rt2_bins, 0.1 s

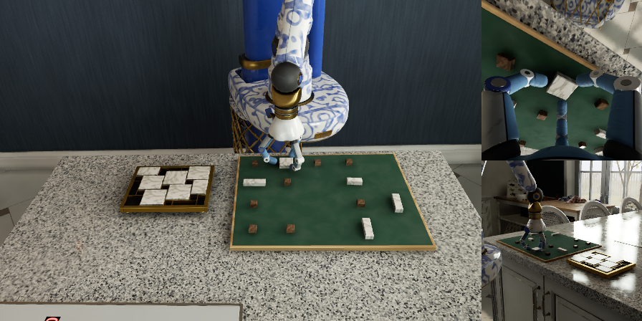R 347 -142 19, 1 0 -100, 40 92 0, 49, tips 0 -32 133, 28 16 134, -28 16 134. Base. Camera 1227 -547 694, -79 25 -56, 33 94 -5

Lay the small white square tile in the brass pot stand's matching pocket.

0 128 128 128 128 128 128 183 128 128 128 128 128 128 128 128 128 128 128 128
